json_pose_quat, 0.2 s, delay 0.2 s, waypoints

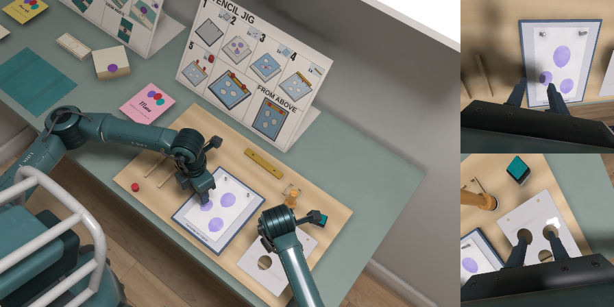R 436 -297 51, 19 -9 -98, -43 -90 0, 44. L 442 -51 61, -1 -12 -99, -39 -92 11, 42. Base. Camera 8 -358 1151, 46 24 -86, 52 -86 4
{"right": {"position": [0.436, -0.297, 0.051], "rotation": [0.023, 0.970, -0.219, 0.103], "gripper": 0.044}, "left": {"position": [0.442, -0.051, 0.061], "rotation": [0.059, 0.979, -0.196, 0.008], "gripper": 0.042}, "base": [0.000, 0.000, 0.000]}

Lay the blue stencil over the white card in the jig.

{"right": {"position": [0.436, -0.298, 0.037], "rotation": [0.024, 0.970, -0.220, 0.102]}, "left": {"position": [0.438, -0.037, 0.062], "rotation": [0.073, 0.972, -0.223, 0.025]}}
